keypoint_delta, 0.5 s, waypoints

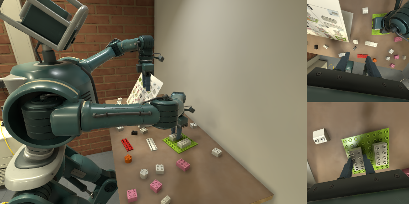R 119 499 730, 0 100 0, 55 0 -83, 30. L -35 251 787, -1 100 0, 30 0 -95, 49. Base. Camera 1287, 0 39 92, 100 0 0

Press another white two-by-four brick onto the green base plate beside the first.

R501507500505500490494500506 L501501500500500501500500501 B500500500
